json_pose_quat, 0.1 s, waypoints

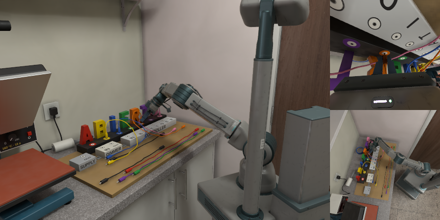R 743 269 82, 22 62 -76, -94 33 0, 12. Base. Camera -651 690 568, 89 -36 -29, -38 -92 -2
{"arm": {"position": [0.743, 0.269, 0.082], "rotation": [0.286, -0.543, 0.763, 0.201], "gripper": 0.012}, "base": [0.000, 0.000, 0.000]}

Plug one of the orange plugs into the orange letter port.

{"arm": {"position": [0.742, 0.267, 0.066], "rotation": [0.282, -0.544, 0.765, 0.199], "gripper": 0.000}}
